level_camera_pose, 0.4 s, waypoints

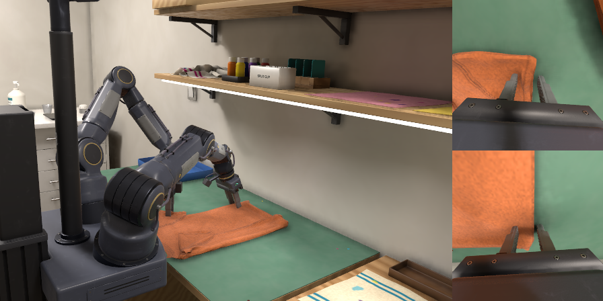R 57 598 1529, 30 94 17, -59 4 80, 35. L -191 601 1434, 0 100 -5, 7 5 100, 37. Base. Camera 615, 1 24 97, 100 -4 0
R514649632530594517441504580035 L452650608500600495507505600037 B500500500

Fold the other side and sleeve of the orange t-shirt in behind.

R514650632530594517441504580024 L452650608499600495507505600024
